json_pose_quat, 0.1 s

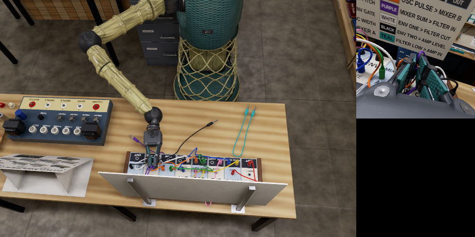R 993 -213 957, 99 10 -12, 10 -100 -1, 12. Base. Camera 1381 21 2160, -46 -10 -88, -9 99 -7
{"arm": {"position": [0.993, -0.213, 0.957], "rotation": [0.034, -0.747, -0.034, -0.663], "gripper": 0.012}, "base": [0.000, 0.000, 0.000]}

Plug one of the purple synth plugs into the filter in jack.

{"arm": {"position": [0.992, -0.213, 0.952], "gripper": 0.000}}
